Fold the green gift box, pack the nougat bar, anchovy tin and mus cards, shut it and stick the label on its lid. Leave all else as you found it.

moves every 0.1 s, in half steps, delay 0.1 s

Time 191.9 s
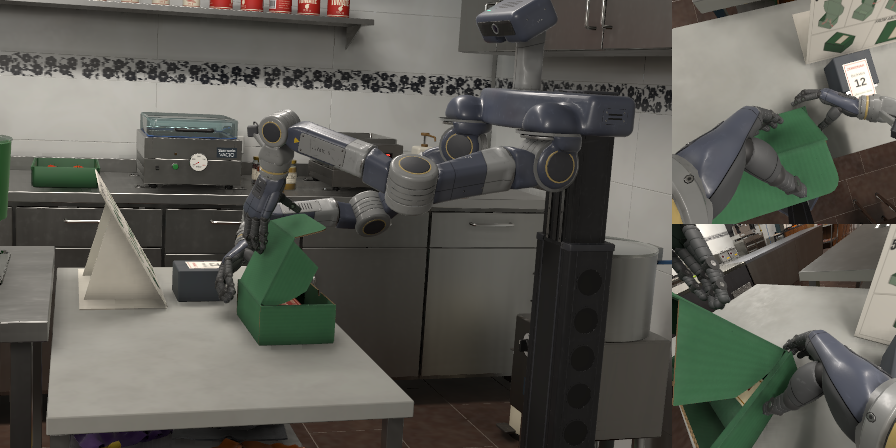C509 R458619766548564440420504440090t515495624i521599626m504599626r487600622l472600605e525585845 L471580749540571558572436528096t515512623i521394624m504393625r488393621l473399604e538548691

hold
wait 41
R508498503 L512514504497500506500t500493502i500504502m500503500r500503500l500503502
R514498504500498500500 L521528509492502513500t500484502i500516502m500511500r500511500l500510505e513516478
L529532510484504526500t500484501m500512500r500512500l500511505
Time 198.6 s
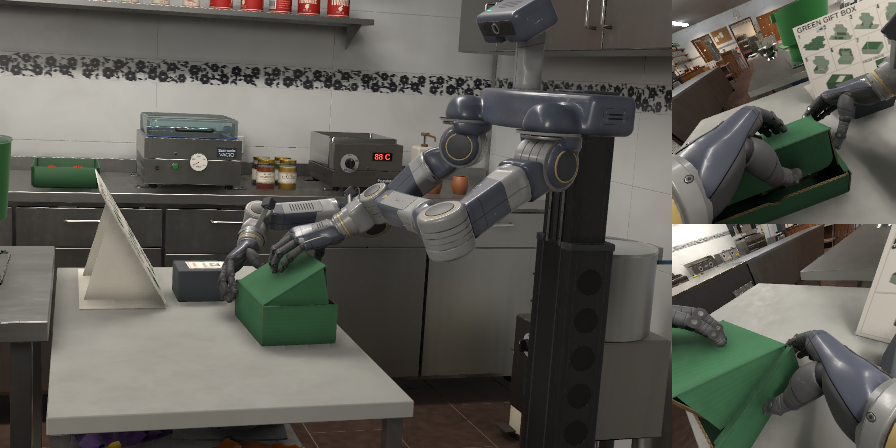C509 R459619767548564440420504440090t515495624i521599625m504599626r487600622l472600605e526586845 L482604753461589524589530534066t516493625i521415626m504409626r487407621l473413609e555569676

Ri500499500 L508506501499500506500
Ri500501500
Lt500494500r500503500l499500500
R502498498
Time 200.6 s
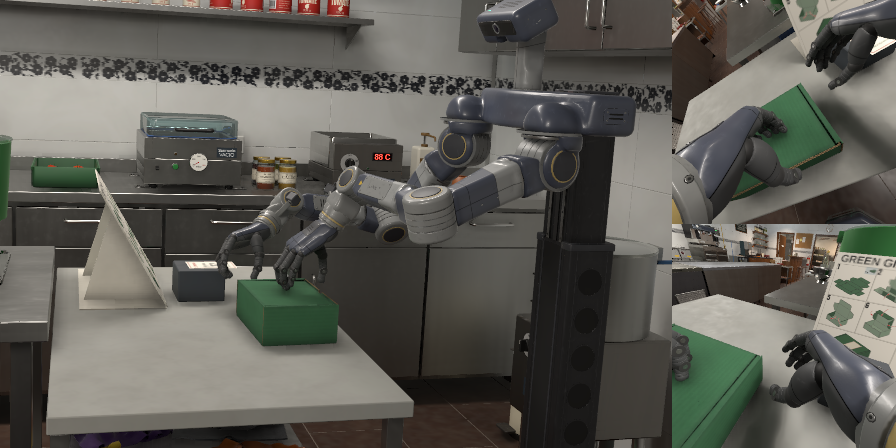C509 R451612778500582443410475464048t515520624i521595626m504571626r487572622l473573610e540592857 L487610754504598518594491532066t516493625i521416626m505408624r488409621l473412609e546560682

R517496563512524552500t501516496i500487500m500495498r500506500l500506500 L503474494498504498500m499503501e497480493
R523502564510524552500t500502500i500495499m500499500r500497500l500497500 L500464472490524500500i500497500l500497500e504464476
R523506560511522550500i500491499r500495500l500497499 L500466447480544501500t500501500m500502500r500501500
R519508549510520542500i500490500r500495500l500497500 L499474441478544501500l500499500
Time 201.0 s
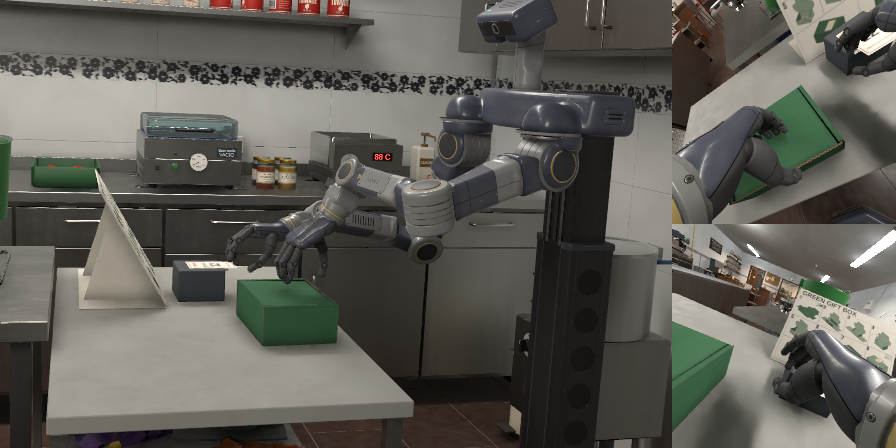C509 R452611793457578454421443477029t516532622i521586626m504566624r487574622l473577610e564604853 L487605751506599514597491524064t516493625i521415626m504411625r487411621l473412609e546556680

R512508540507516533500i500488500r500497500l500497500 L498482449480538501500
R506510539506516529500i500488500 L496486457482536499500t499501500
R497520548507520531500t500501500i500494500e475430616 L495484453480542499500e521470471
R488522553507522537500t501514496i500495499m500496499e455434594 L495482441476550500500e527466466
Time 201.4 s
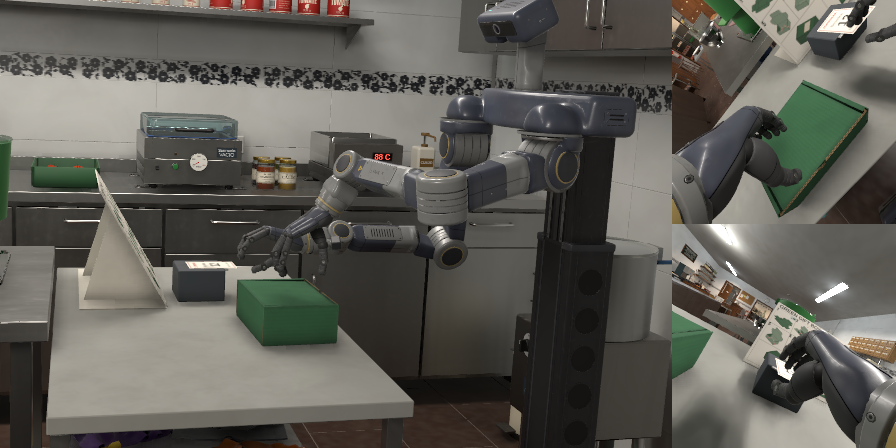C509 R454612804429562468439422484029t515527624i521574625m504567625r487568622l473571610e574600864 L486601737508600494599492491066t515493625i521413626m504413625r487411621l473410609e552548670

R490510537503514531500t500499500i500496500m499500500e468468540 L492484430473554502500e530470464
R499500510t500503499m500499499 L491488428471556502500e531474466
Rt499492502i500497500m500502500 L491490426472558500500
Ri500498500 L492494430472556500500
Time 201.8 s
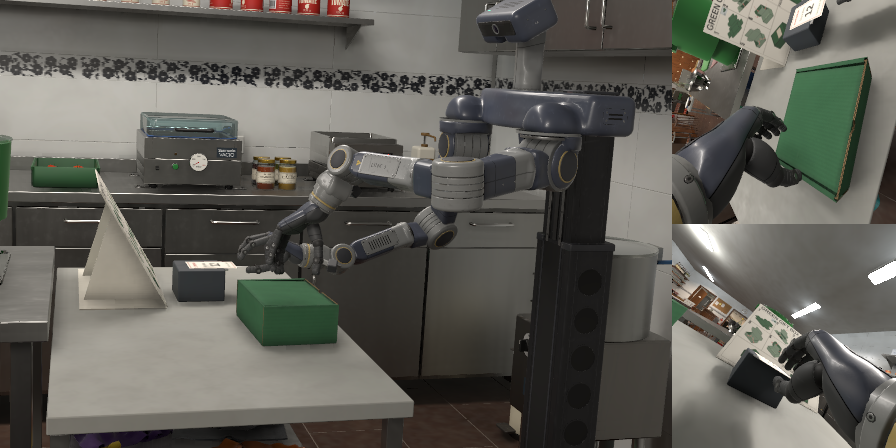C509 R451614811417550475452413486022t515531623i521569625m504566625r487568622l473570610e570595869 L484598724501597474590488458066t515494625i521413626m504413625r487411621l473410609e557543665

R502498500t500496501 L495496453480540501500
L499498482
L500498498498504500500
hold
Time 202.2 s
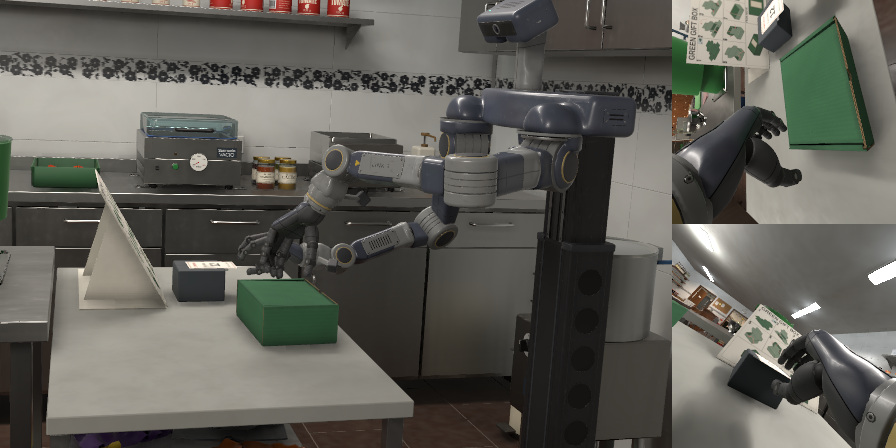C509 R451614811417550475452413486026t515527624i521568625m504567625r487568622l473570610e570596869 L482597713492592462575480437066t515494625i521413626m504413625r487411621l473410609e561541661

hold
R485498494t500502500i500499500m500499500r500498500l500498500
R467500489t500505500i500496500m500496500r500495500l500495500
R461502488i500496500
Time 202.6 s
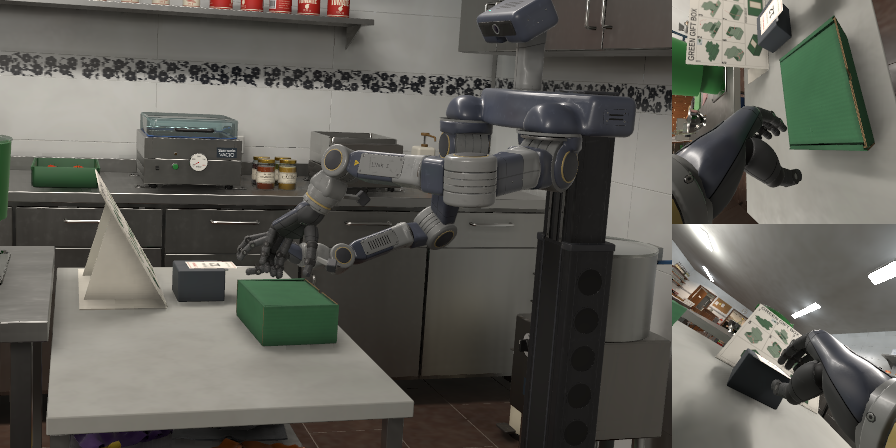C509 R450614810417550475452413486025t515527624i521567625m504567625r487567622l473570610e569596869 L482597713492592461574480436066t515494625i521413626m504413625r487411621l473410609e561541661

R463500490t500504500i500495500m500496500r500495500l500495500
R479498495t500504500i500495500m500496500r500495500l500494500
R496498497t500504500i500495500m500496500r500495500l500494500
Rt500504500i500495500m500496500r500495500l500494500
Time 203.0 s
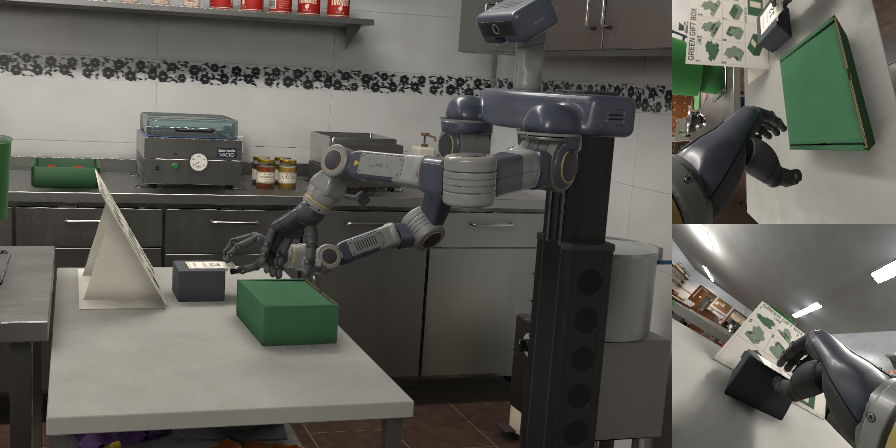C509 R442615808417550475452414486015t515532624i521562625m504562625r487561622l473564610e561596866 L482597713492592461574480436066t515494625i521413626m504413625r487411621l473410609e561541661

Rt500504500i500495500m500496500r500495500l500494500
Rt500504500i500495500m500496500r500495500l500494500
Rt500504500i500495500m500496500r500495500l500495500
Rt500504500i500495500m500496500r500496500
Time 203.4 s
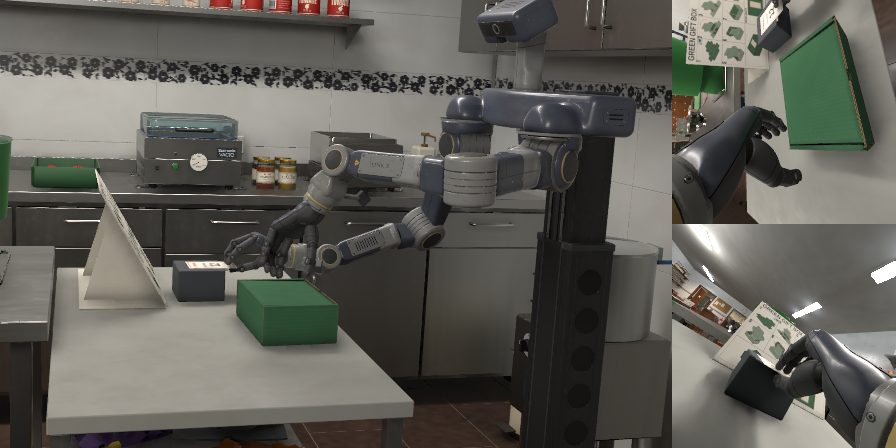C509 R442615808417550475452414486005t515537624i521556626m504557625r487555622l473556610e561596866 L482597713492592461574480436066t515494625i521413626m504413625r487411621l473410609e561541661

Rt500505500i500499500m500496500
Rt500502499i500498499m500499500r500499500l500499500
Rt501515494i499491496m500497498r501497499l500497500
R502498500t503527488i499484493m500494496r501495498
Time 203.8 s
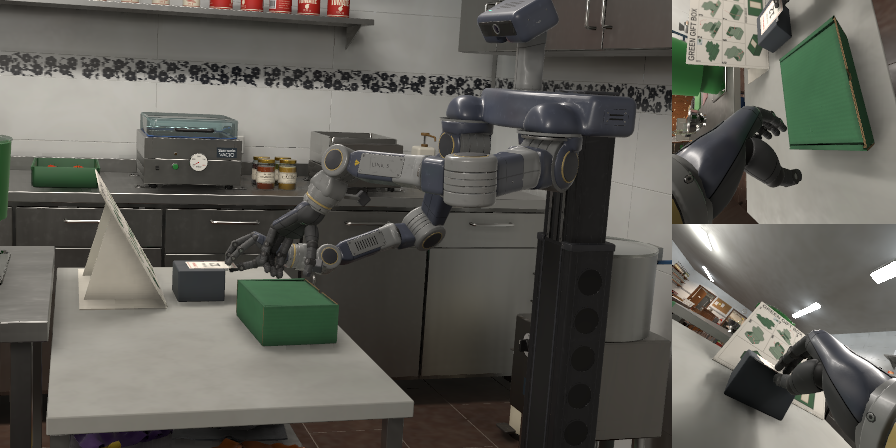C509 R443614808417550475452413486002t515538625i521555626m504555626r487552622l473553610e562596866 L482597713492592461574480436066t515494625i521413626m504413625r487411621l473410609e561541661

R510488503t505535482i498480491m501491495r501494497
R518480505t504531483m501491495r501493497
R527466506500500500500t504529484i497479490m501491495e530502504
R533456509t503528485m500490495
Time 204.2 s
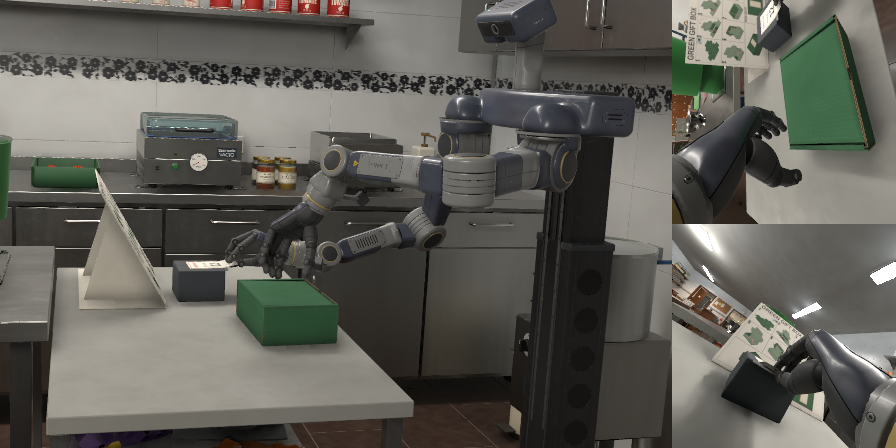C509 R443612808417550475452413486000t516543623i523553626m504554625r487552622l473550610e563597866 L482597713492592462574480436066t515494625i521413626m504413625r487411621l473410609e561541661

R531454509t503525487i496479490
R527456506t504523488i498477489m501488494
R527450496
R528442486500498500500
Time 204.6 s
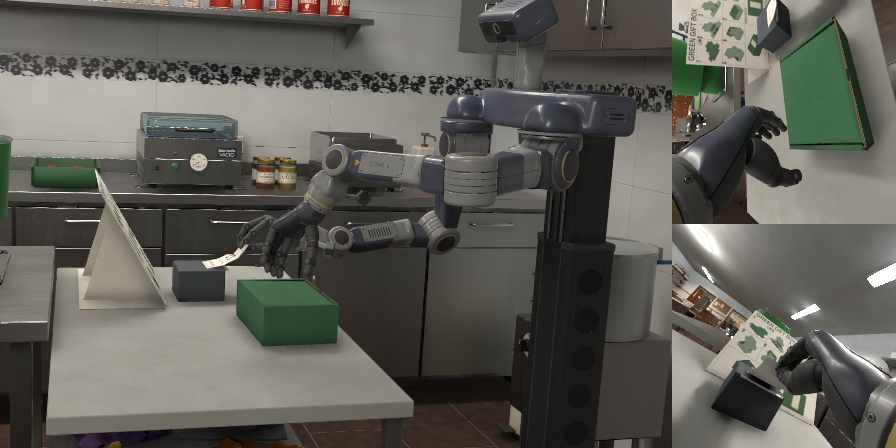C509 R450603810417550476452413486000t515546622i522554626m504555625r488546619l473550610e572599865 L483597713492592461574480436066t515494625i521413626m504413625r487411621l473410609e561541661

R531436482
R531446480500498500500
R528464474500498500500
R525474469e509510451
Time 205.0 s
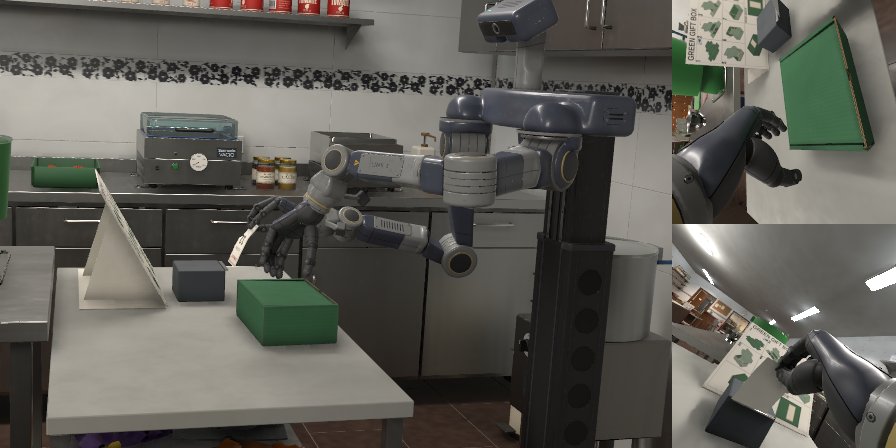C509 R456590807417550475452413486000t515546622i521554626m505555625r488546619l473550610e583610842 L482597713492592461574480436066t515494625i521413626m504413625r487411621l473410609e561541661

R523474471e503500505
R525474471500498500500e500494530
R525478467t504523489m500487493e498494528
R524486463e499496520
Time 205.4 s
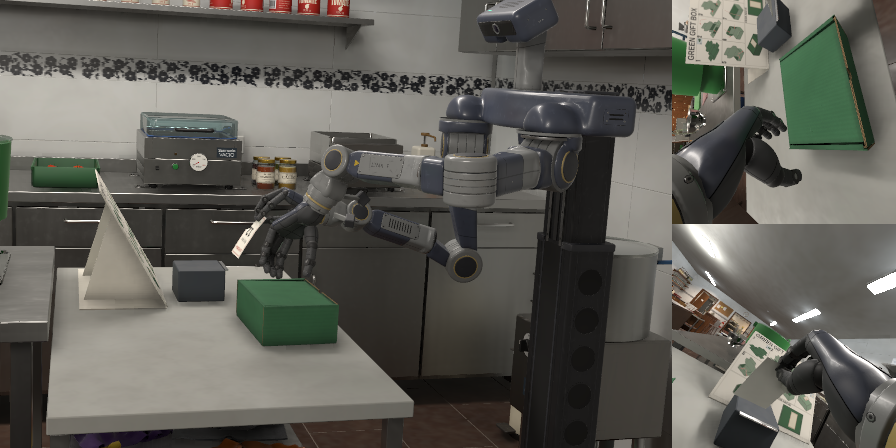C509 R460585800418550474452414485000t515546622i521554626m505555625r488546619l473550610e584611838 L482597713492592462574480436066t515494625i521413626m504413625r487411621l473410609e561541661

R523490457e498498512
R523490457500498500500e497498504
R525490455e498500498
R530496438e498504488
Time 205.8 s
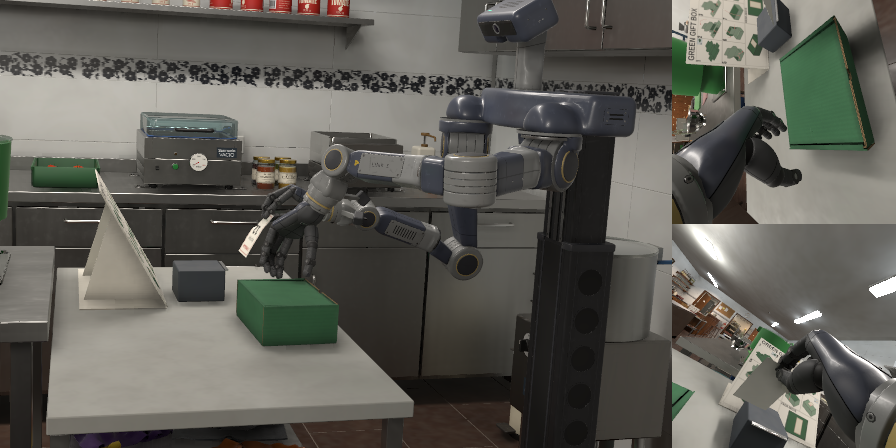C509 R465582791418550473452414484000t516545622i521554626m506555625r488546619l473550610e584610841 L482597713492592462574480436066t515494625i521413626m504413625r487411621l473410609e561541661

R533502418500498500500e495506477
R535506404e491508468
R536512396500498502500e487508464
R532516394500496502500e489508454
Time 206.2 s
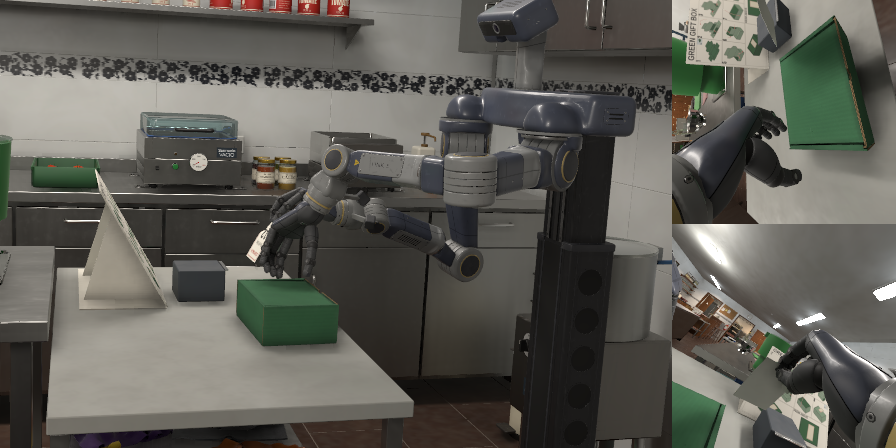C509 R472582774418551472452414484000t516545622i521554626m506555625r488546619l473550610e583611837 L482597713492592461574480436066t515494625i521413626m504413625r487411621l473410609e561541661

R530520393
R528524393500498500500
R526524395500498500500e529498401
R519516424t504522489i498476488m499486492
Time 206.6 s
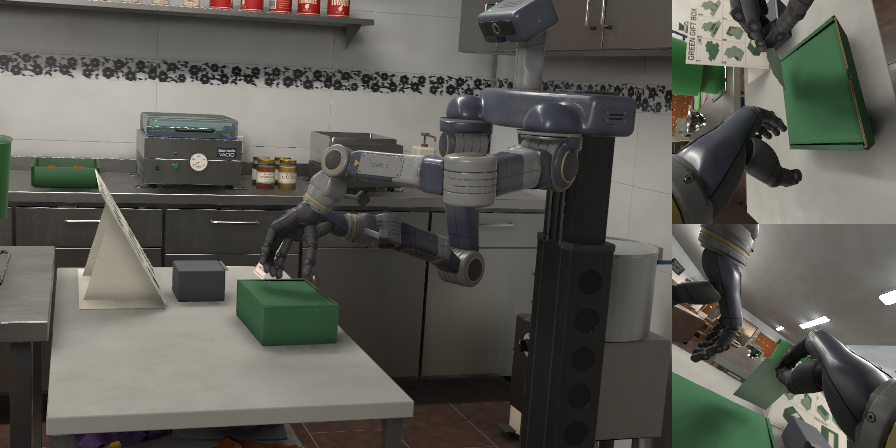C509 R478587750419550471453413483000t516545622i521554626m506555625r488546619l473550610e583612823 L482597713492592461574480436066t515494625i521413626m504413625r487411621l473410609e561541661

R509506469500498500500
hold
hold
hold
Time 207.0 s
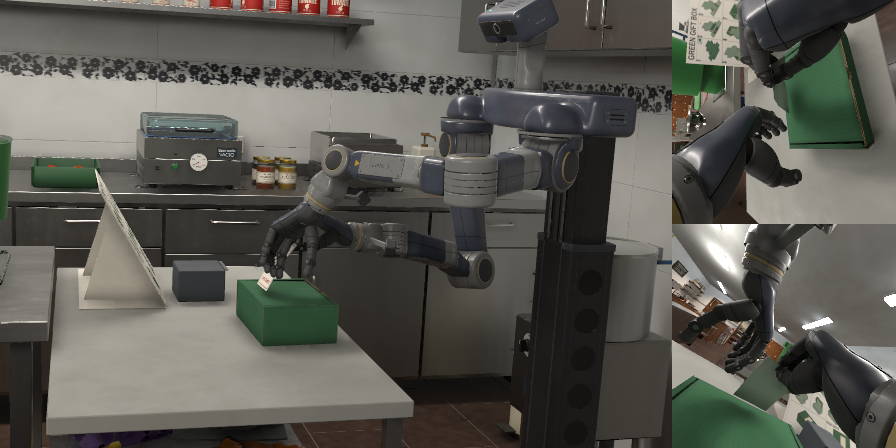C509 R480589740419550470453414482000t515545622i521554626m503554625r488546619l473550610e586612813 L482597713492592462574480436066t515494625i521413626m504413625r487411621l473410609e561541661

hold
hold
R501500506
hold
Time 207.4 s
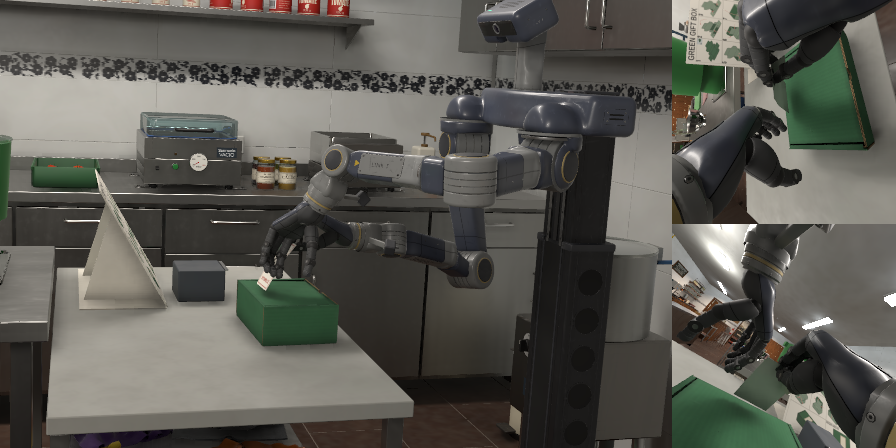C509 R480589740419550470453414482000t515545622i521554626m503554625r488546619l473550610e586612813 L482597713492592462574480436066t515494625i521413626m504413625r487411621l473410609e561541661

hold
hold
hold
R498512500t504521490
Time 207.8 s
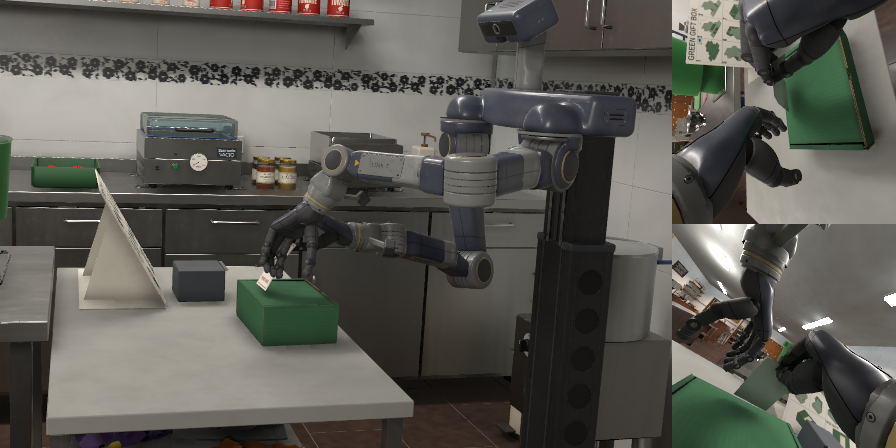C509 R480589741419550470453414482000t515545622i521554626m503554625r488546619l473550610e586612814 L482597713492592462574480436066t515494625i521413626m504413625r487411621l473410609e561541661

R496526499
R504526503
R515520506
R523518509
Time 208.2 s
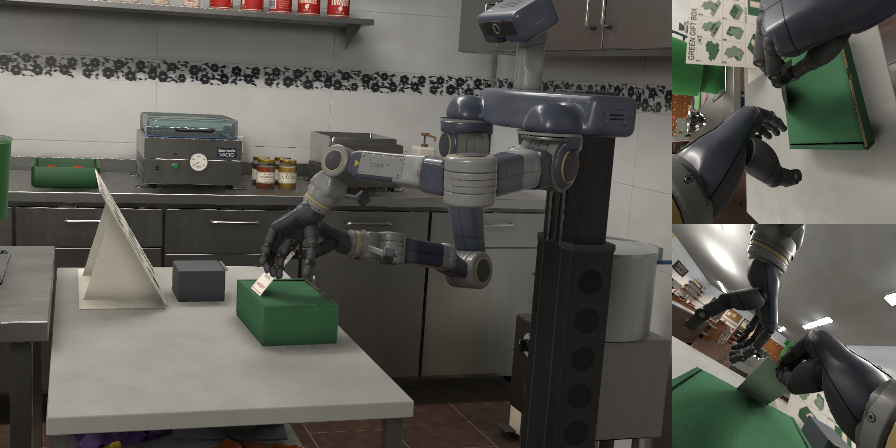C509 R480594741419550470453414482000t515545623i521554626m503554625r488546619l473550610e586612816 L482597713492592462574480436066t515494625i521413626m504413625r487411621l473410609e561541661

R525518510 L499498506500502500500
R521522507 L491504523507514493500
R519524507 L480512539515526484500
R517526507 L475522547517532480500
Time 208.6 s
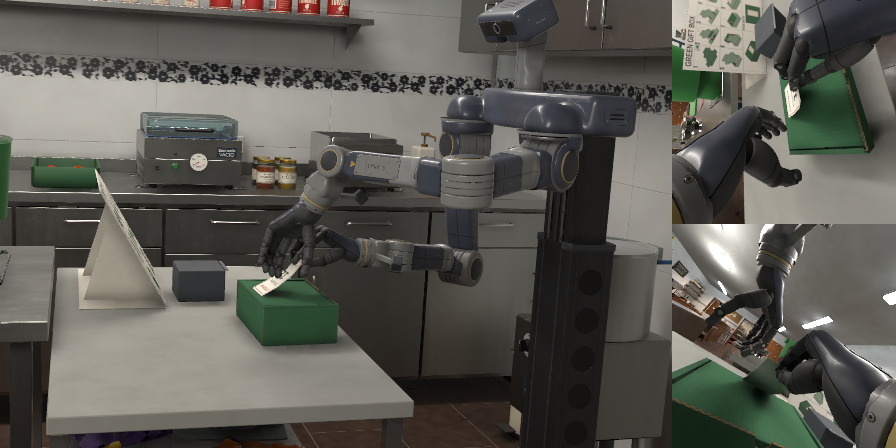C509 R485599742419550470453413482000t515545623i521554626m503554625r488546619l473550610e582612826 L481598716493594466569479430066t515494625i521413626m504413625r487411621l473410609e559542662

R513524506 L475526547519532483500
R511520506 L479532545519532483500
R512516504 L484536540517530482500e462528549
L492542525510518489500e477522535
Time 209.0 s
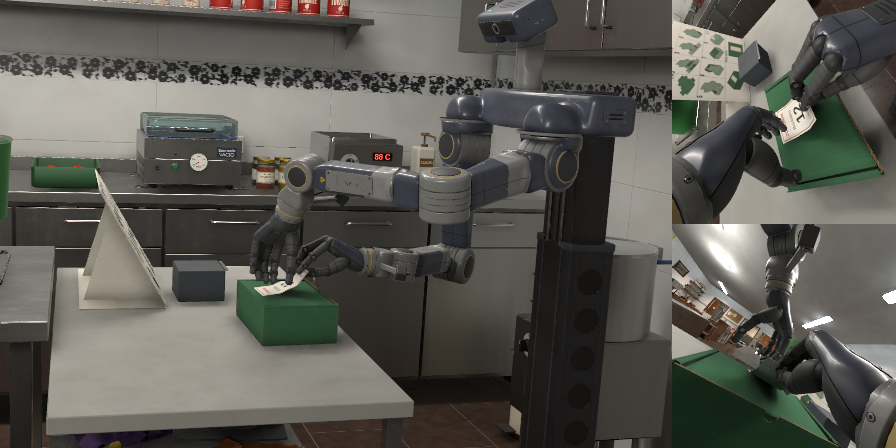C509 R487604743419550470453413482000t515545623i521554626m503554625r488546619l473550610e578612832 L475604727501598480547482413066t515494625i521413626m504413625r487411621l473410609e551550671

R504502503 L498542512
Rt504520490i498475487 L504528503
hold
R500498500 Li501495500
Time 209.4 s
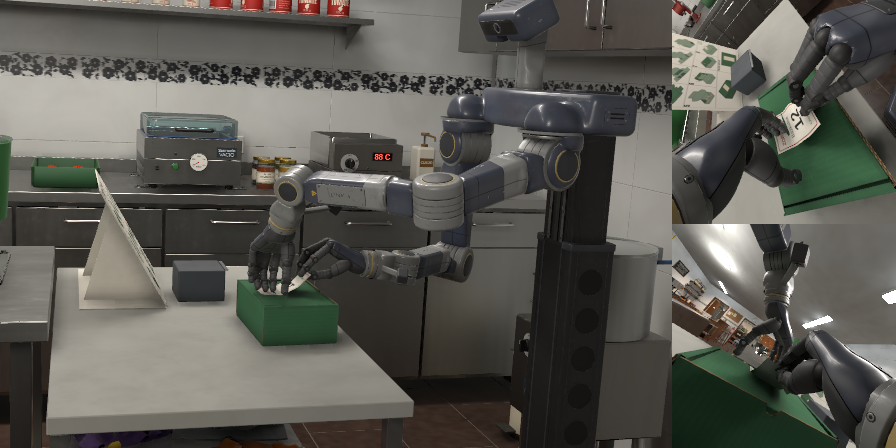C509 R488605743419550470453413482000t515544623i521553626m503554625r488546619l473550610e577611834 L474609730501599485542485410064t515494625i520416625m504413625r487411621l473410609e549553676

hold
Rt503517493i498482491m502490494 Li502494501
Rt501506498i499494498m501497498 Li502493501m499499501
Rt500499500i500501500m500501500r500501500l500501500 Li502492501m499498501
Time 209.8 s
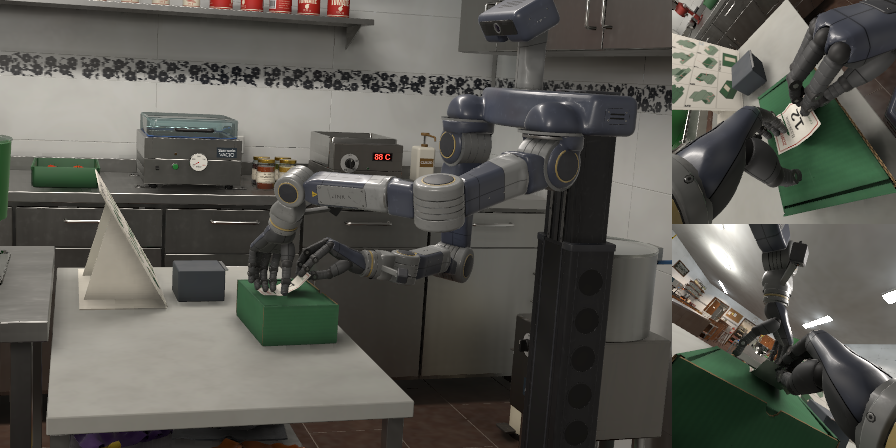C509 R488604743419550470453413482000t515544623i521553626m504553625r488546619l473550610e577611833 L474609730501599485542486410064t515494625i520417625m504413625r487411621l473410609e549554675

Rt500498500i500502500m499502500r500502500l500503500 Li502491500
Rt500496500i500503500m499503500r500504500l500504500 L505520497
Rt500496500i500504500m499504500r500505500l500505500 Li502490500
Rt501491501i500508500m500506500r500511501l500509500
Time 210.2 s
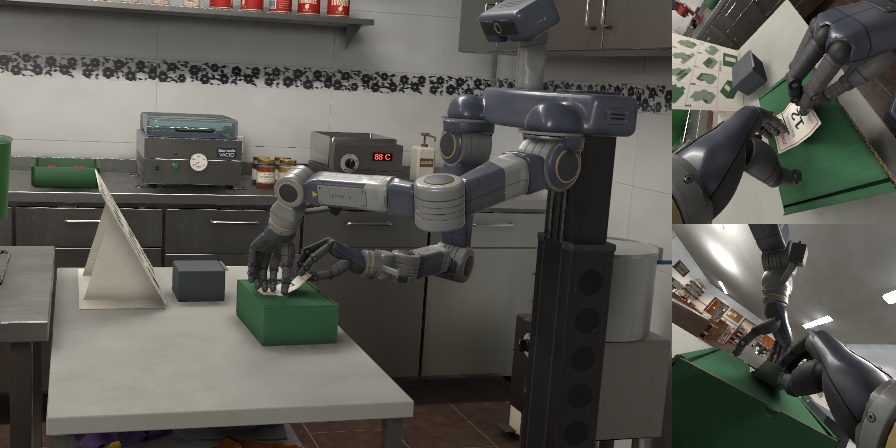C509 R488604743419550470453413482000t514541623i521555626m503556625r488548619l473553610e577611833 L474609729501599485542486410065t515494625i521416626m504412625r487411621l473410609e549554675

Rt501490501i500506499r499512502 Li502490500
Rt501489501m501503500r499510502 Li502489499
Rt501492501i500501500l500505500
Li501488499
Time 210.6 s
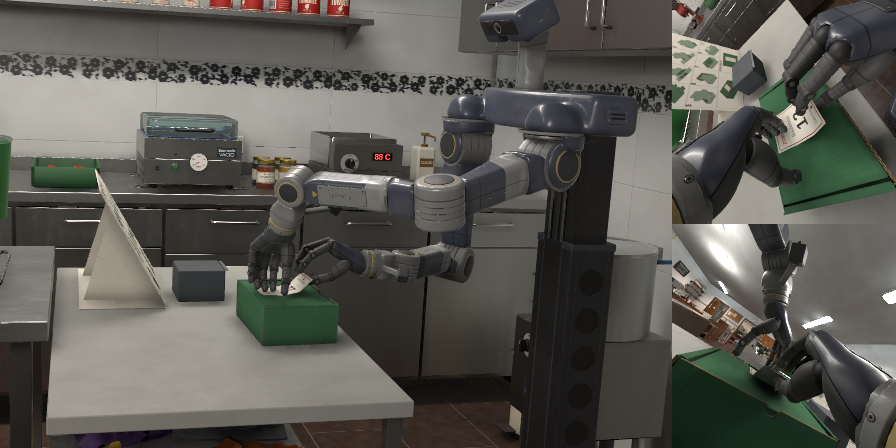C509 R488604743419550470453413482019t514528624i521562625m504561625r487561621l473562610e577611833 L474609729501599485542486410065t515494625i521415625m504412625r487411621l473410609e549554675

Rr500501500
Rt501500500 Li501487500m499500501
Rt502501500 Li501487499
Rt502502500
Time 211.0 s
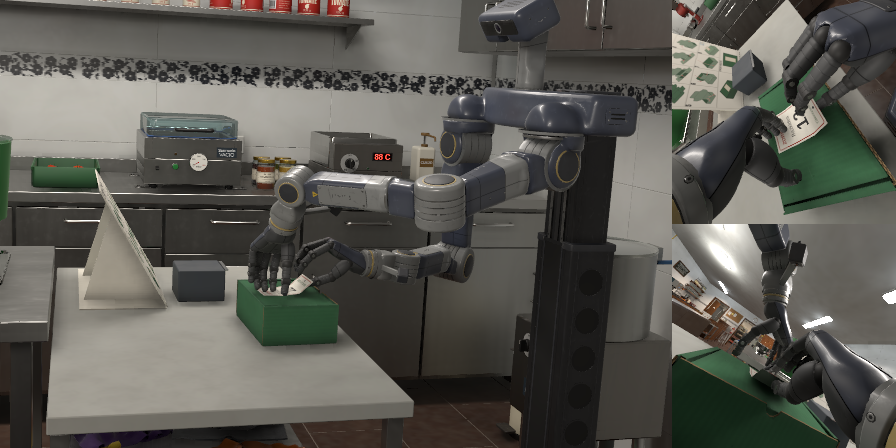C509 R488604743419550470453413482020t515526625i521562626m504561625r487562621l473565610e577611833 L474609729501599485542486410065t515494625i521415626m504412625r487411621l473410609e549554675

Rt502503500 Li502486499
Li502487499m500501501
R498500500t501503500
R498502500
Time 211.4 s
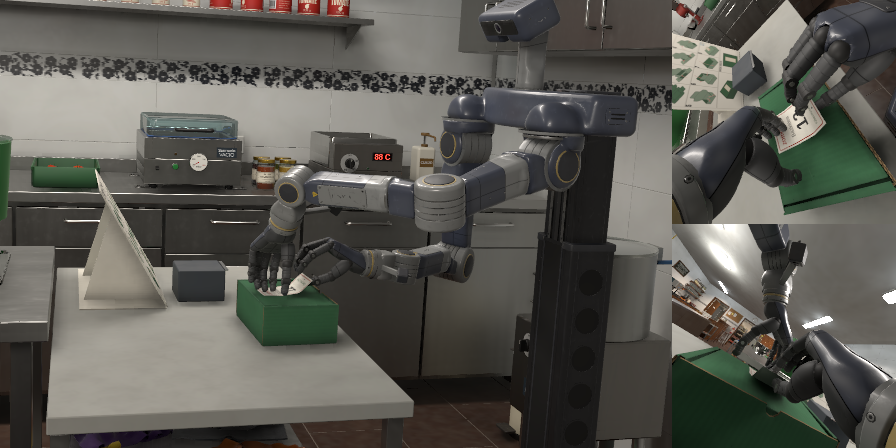C509 R488604743419550470453413482018t515529624i521562626m504561625r487562621l473565610e577611833 L474609729501599485542486410066t515494625i521413625m504412626r487411621l473410609e549554675

Rt501502500 Lm500501500
Rt501502500
Li501488499
hold
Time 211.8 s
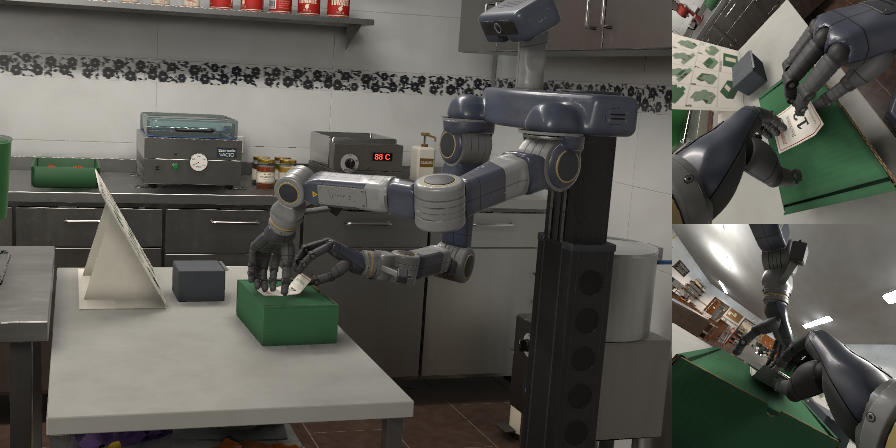C509 R488605743419550470453413482016t515531624i521562626m504561625r487562621l473565610e578612833 L474609729501599486542487410066t515494625i522412625m504412625r487411621l473410609e549554675

R502500500
R506498503
R512496504
R515496506t501500500 Li500489499
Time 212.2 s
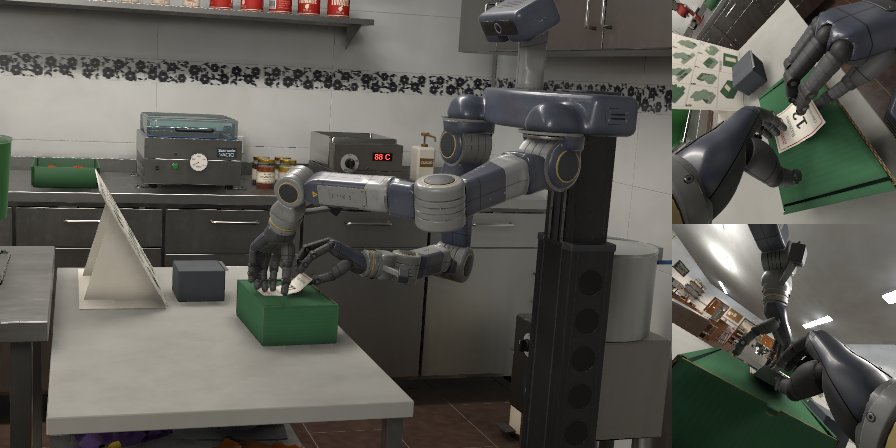C509 R489604743419550470453413482015t515532624i521562626m504561625r487562621l473565610e577611834 L474609729501599486542487410066t515494625i521412626m504413625r487411621l473410609e549554675

R519496507
R521494509
R527492510t499500500
R534490513
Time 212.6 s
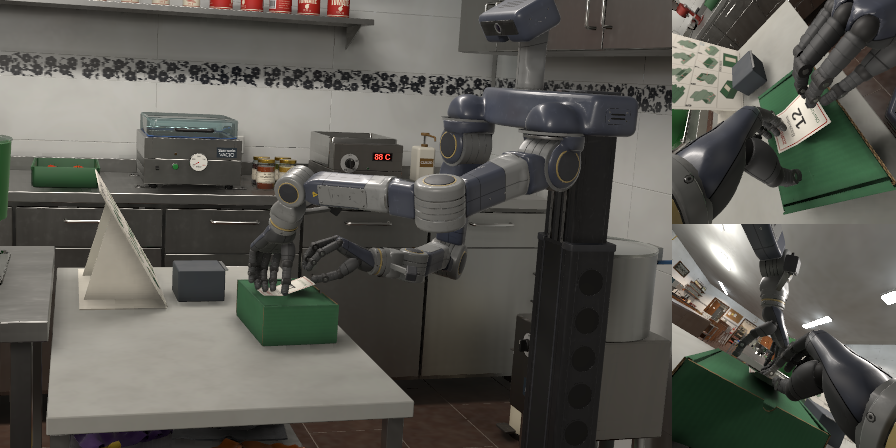C509 R493603745419550470453413482015t516532624i521562626m504562625r487562621l473565610e574610838 L475609729501599486542487410066t515494625i521412625m504413625r487411621l473410609e549554675

R542484516e456486538 Li500490499m501500500
R550478520e442482538
R540480516e456484526
Re480492509
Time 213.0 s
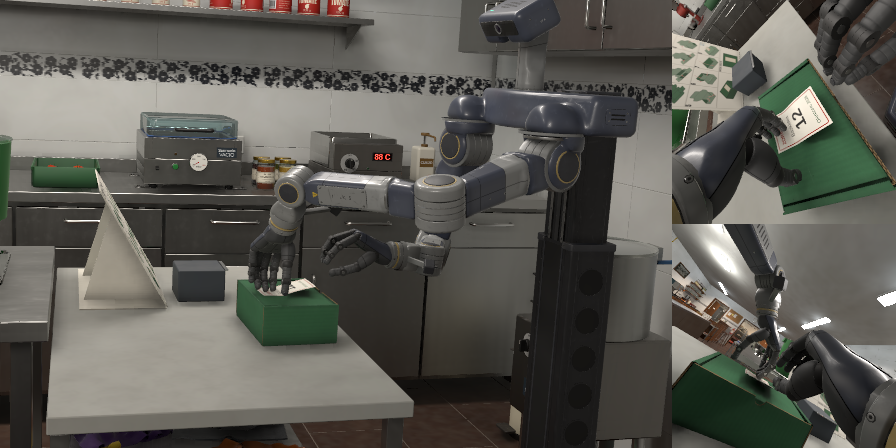C509 R503599748419550469453413482015t515532624i521562626m504562625r487562621l473565610e565607846 L475609729501599486542487410066t515494625i521412625m504413625r487411621l473410609e549554675

R504498503
hold
Li501490499
L504506501m499499500
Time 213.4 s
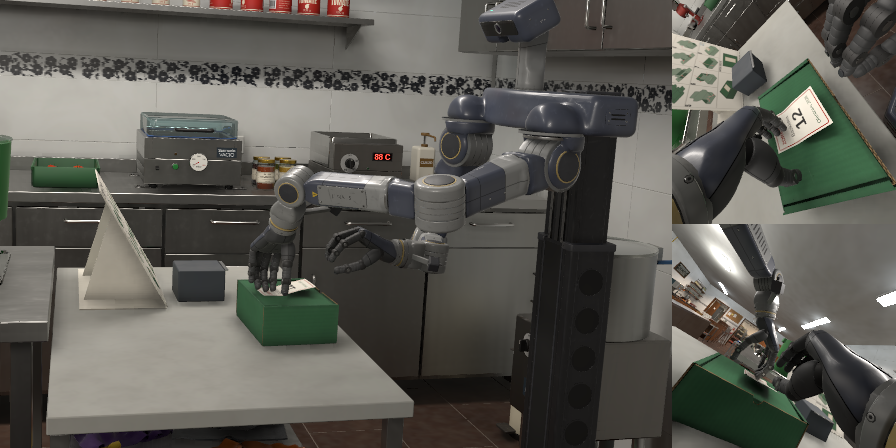C509 R505598749419550470453413482015t515532624i521562626m504562625r487562621l473565610e562606848 L475609729501599486542487410066t515494625i521412625m505413625r487411621l473410609e549554675

L506480501i501491499
R500500502 L521466509495500495500
L550470518499496492500i500505501e511482481
L556502519501496492500i499508501e515498482
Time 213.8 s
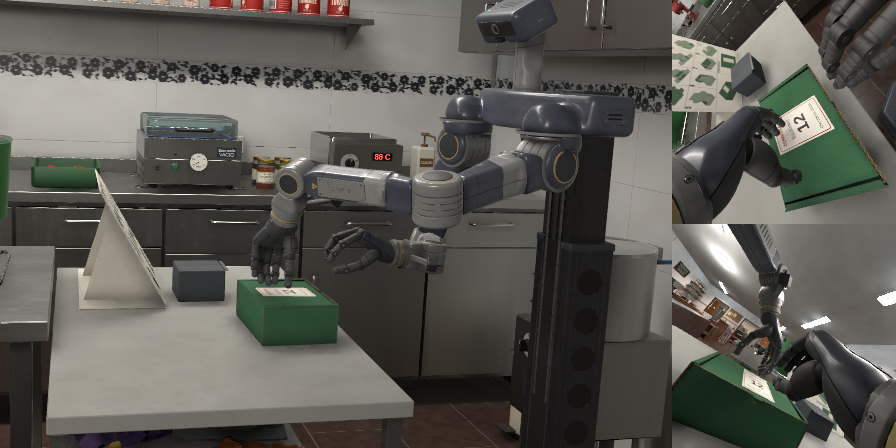C509 R504599749419550470453414482015t515532624i521562626m504562625r487562621l473565610e562606848 L477605731504599484542484411071t515494625i522403624m504412625r487411621l473410609e549552675

L533538509i499508501e509518495
L510546503
Li500502500
L502502498
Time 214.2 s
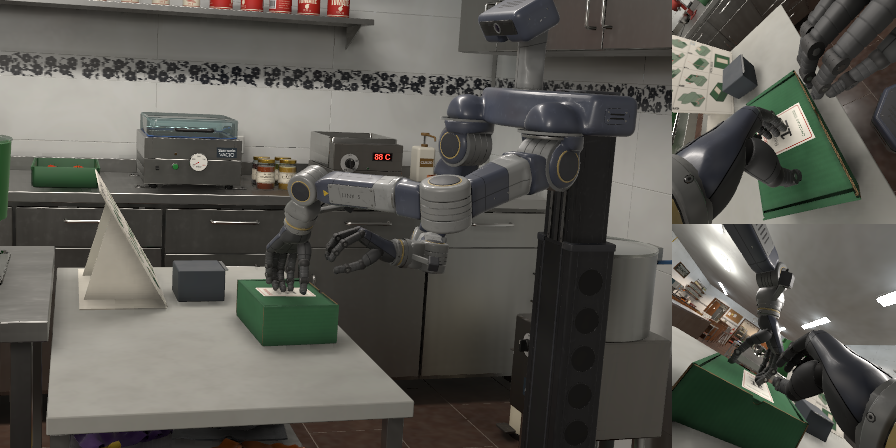C509 R504598749419550470453413482015t515532624i521562626m504562625r487562621l473565610e562606848 L484609733506599486543484411065t515494625i521413625m504414625r487411621l473410609e552554672

L504476499
R500500500 L521462505
L552472518e515484478
L556504519
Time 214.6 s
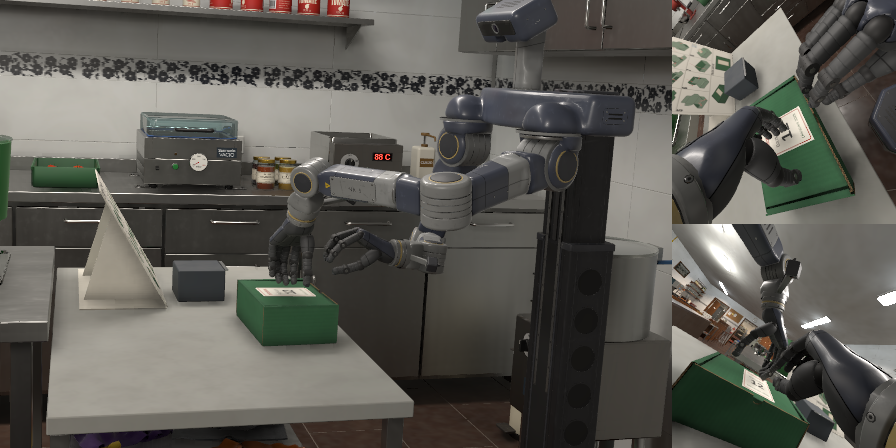C509 R504599749419550470453414482015t515532624i521562626m504562625r487562621l473565610e562606848 L487605734507599485543483411067t515494625i521412625m503412625r487411621l473410609e552552671

L531538509
L510546503
L500526500
L503496496
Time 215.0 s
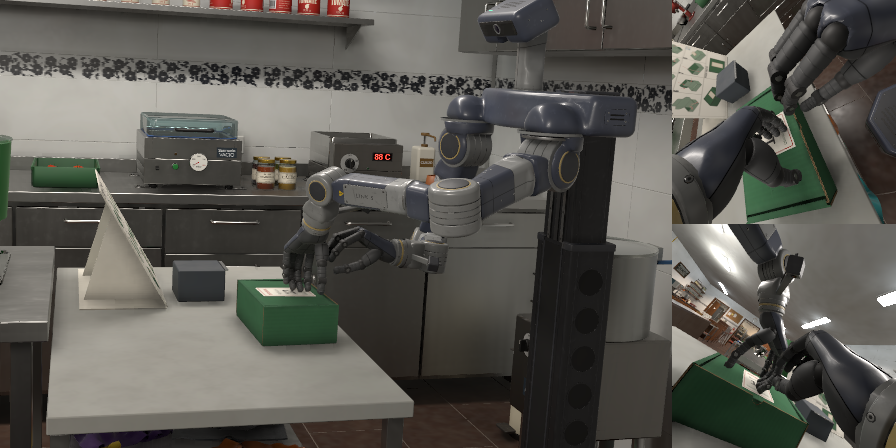C509 R504598749419550470453414482015t515532624i521562626m504562625r487562621l473565610e562606848 L493610736506599485543484411065t515494625i521414625m504415625r487412621l473410609e555554668

L503464494e494472497
L500450498m501499500
L502468500
hold
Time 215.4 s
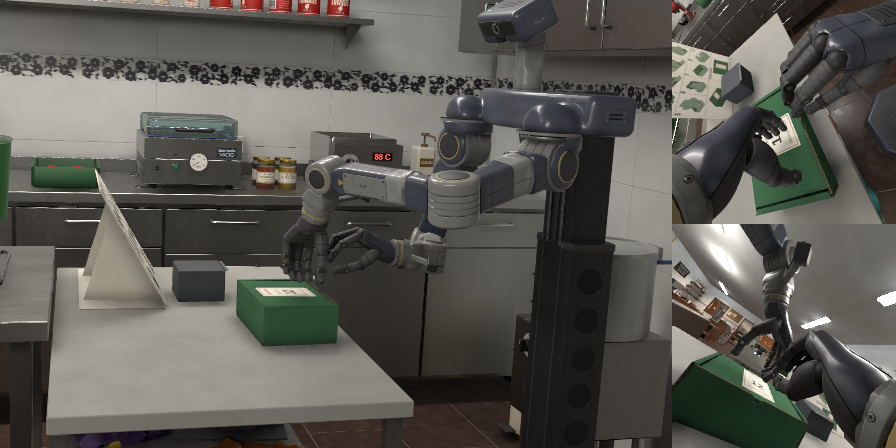C509 R504599749419550470453414482015t515532624i521562626m504562625r487562621l473565610e562606848 L493603735507599485543483411067t515494625i521413625m504412625r487412621l473410609e555550667

Lm500501500
hold
R495490521500500498500t500492500i500508500m500509500r500508500l499508500 L513492480504486503500t500509500i500491500m500491500r500491501l500492497
R487476559503500492500t500483500i500516500m500517500r500514500l500512500 L536478447513464508500
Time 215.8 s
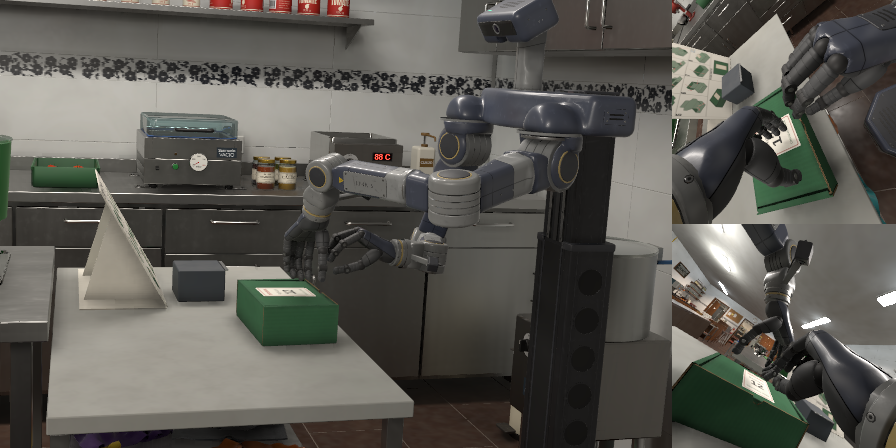C509 R504599749419551470453414482015t515532624i521562626m504562625r487562621l473565610e562606848 L493603735507599485543483412067t515494625i521412625m504413625r487411621l473410609e555550668

R481468586506502489500t500476500i500522500m500524500r500520501l498523500e478452582 L554466423520450513500r500493500
R478468594506502487500t500479500i500521500m500519501r500515501l500520499e489444587 L559462418522444515500
R472472595504502486500m500512500r500514500e497438589 L559464418522444515500i500499500
R468476594504502488500r500509499e507430586 L557466420520444513500
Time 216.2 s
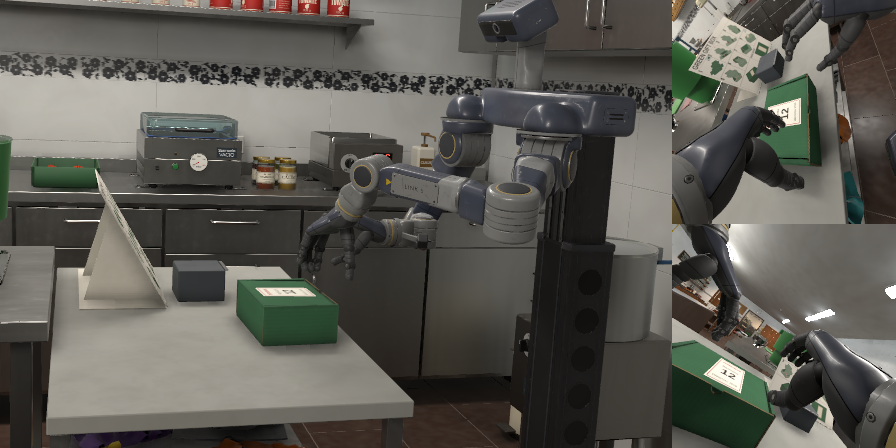C509 R499592767424558472445419480063t515508625i521586626m504586626r487582622l472589609e558597863 L504596719500600501575501433084t515503625i521404626m504403625r487403622l473403606e578553653

R463476596504502488500 L555466419520444513500
R461478595504502486500l500501500 L557466420520444513500e644526499
R464480594504502486500 L559466420520444513500e641526515
R464480594506502489500 L559468420520444513500e633530532
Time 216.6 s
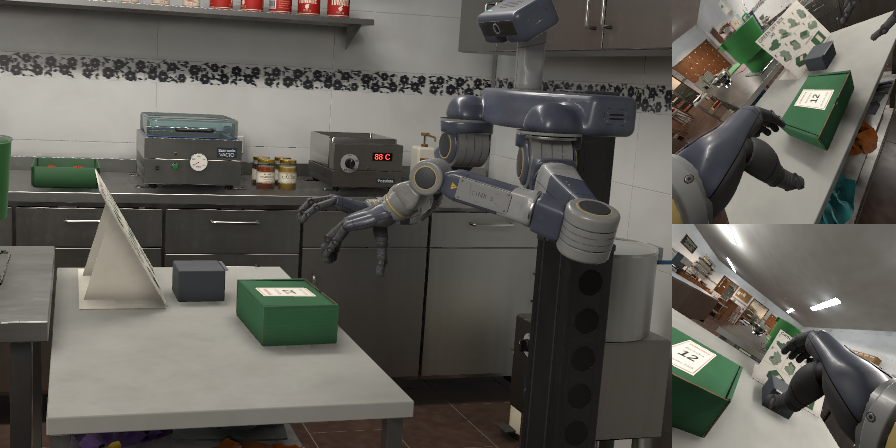C509 R491588788430567475437425478070t515504625i521590626m504589625r487590621l473591609e561579882 L515588701485598514594518472085t515503625i521403626m504403625r487403621l473403606e611559649

R473484573503502490500 L544474438517458511500e598524533
R487494534 L521488471507480505500
hold
hold
